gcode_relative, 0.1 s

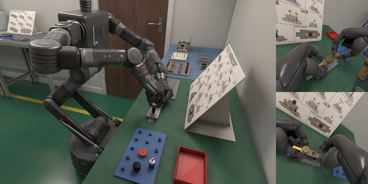R 509 -325 65, 0 1 -100, 99 -17 0, 10, tips 8 34 123, 23 58 124, 5 61 126, -10 41 58, -21 40 52. L 513 -265 34, -32 -82 -47, -93 36 0, 6, tips 16 -32 125, 16 -61 125, 7 -44 65, -10 -43 57, -21 -41 52. Base. Camera 628 -962 491, -25 83 -50, 95 30 1

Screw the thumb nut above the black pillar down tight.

T1 G91 G1 X0.8 Y-0.5 Z0.4 A0.0 B-0.1 C-4.0 S0.0
T1 M100 (thumb) 1.9 0.6 -0.4
T2 G91 G1 X0.3 Y0.3 Z-0.1 A0.0 B0.0 C0.0 S0.0
